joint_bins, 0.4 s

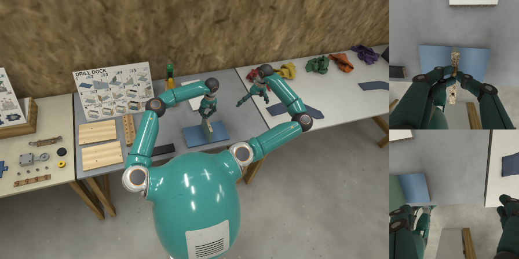R joints 143 112 -97 103 -71 103 -68, 416 -458 205, 0 2 -100, -1 -100 -2, 126, tips 0 -88 138, 12 87 138, -12 87 139. L joints 139 9 -79 62 -72 92 -7, 434 -198 152, 0 0 -100, 1 -100 0, 0, tips 0 10 145, 12 -9 147, -12 -3 145. Torso joints 368. Base. Camera -375 184 1235, 55 -22 -81, -28 -96 7

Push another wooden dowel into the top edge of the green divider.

128 128 128 128 128 128 128 255 128 128 128 128 128 128 128 128 128 128 128 128 128 128 128 128 29 128 136 128 128 120 128 128 118 129 128 128 128 128
